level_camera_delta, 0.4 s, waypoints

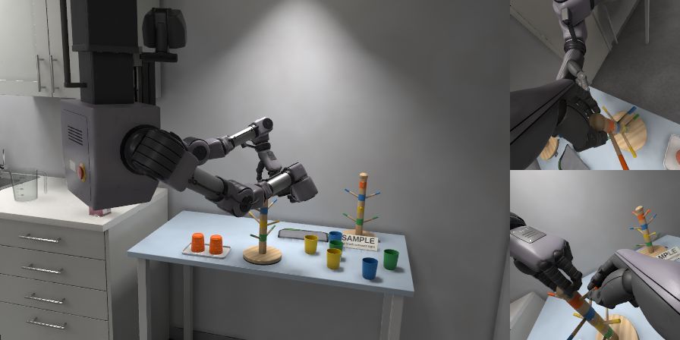R 109 475 1715, -71 42 57, 63 0 78, 0, tips 15 41 124, 21 54 125, 5 54 126, -12 42 56, -28 39 51. L 53 457 1759, -15 98 15, -70 -21 68, 33, tips 16 -21 124, 22 -69 125, 5 -70 125, -12 -42 56, -28 -39 52. Base. Camera 1568, 1 22 98, 100 -3 0

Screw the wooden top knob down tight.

R499499501500500500500t502522491i499490496m500489494r500500500l500500500 L502500500499413500504t501503500i500497500m500497500r500501501l500501501 B500500500
